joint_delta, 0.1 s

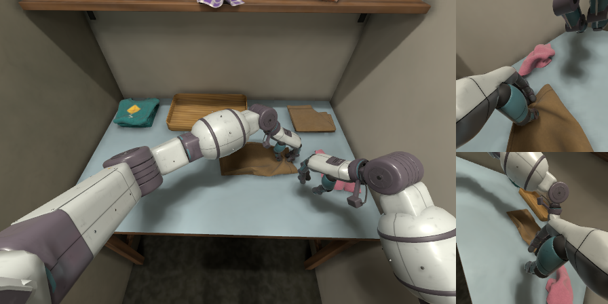R joints 6 33 0 130 47 -79 -13, 488 -239 936, 5 3 -100, 79 61 6, 26, tips 21 35 154, 30 81 155, 6 81 155. L joints 62 11 -69 71 72 -55 -34, 677 -195 829, 0 -3 -100, -15 99 -3, 19, tips 21 -38 153, 30 -77 154, 6 -77 155. Torso joints 554. Base. Camera 124 6 1529, 63 5 -78, 8 -100 0

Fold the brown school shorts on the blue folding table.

R500500500500500500500501t500500500 L500497500497499501500506t500504500i500495500m500495500 B500500500
